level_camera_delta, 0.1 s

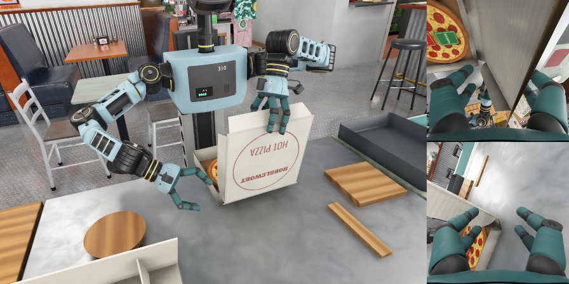R -60 512 603, 84 54 -6, -47 67 -58, 61, tips 18 -39 131, 19 38 131, -19 39 131, -19 -38 131. L 130 344 680, -20 92 -34, 33 -26 -91, 81, tips 19 49 131, 19 -48 131, -19 -48 131, -19 50 131. Base. Camera 622, -2 50 87, 100 5 0

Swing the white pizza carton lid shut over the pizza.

R509511488519494500508t500496500i500505500m500503500r500496500 L486495531502500500499t500499500i500500500m500500500r500498500 B500500500
